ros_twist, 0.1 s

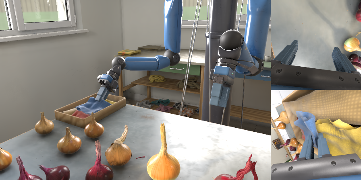R 517 -361 56, 74 5 -67, -66 -3 -75, 16. L 475 195 143, 38 0 -93, 93 0 38, 90. Base. Camera 1262 435 452, -75 -58 -31, -60 80 -3

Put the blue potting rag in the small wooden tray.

right_twist: {linear: {x: -0.019, y: -0.002, z: 0.004}, angular: {x: 0.00, y: 0.00, z: 0.00}}
right_gripper: {position: 0.016}
left_twist: {linear: {x: 0.000, y: 0.000, z: 0.000}, angular: {x: 0.00, y: 0.00, z: 0.00}}
left_gripper: {position: 0.090}
cmd_vel: {linear: {x: 0.000, y: 0.000}, angular: {z: 0.00}}
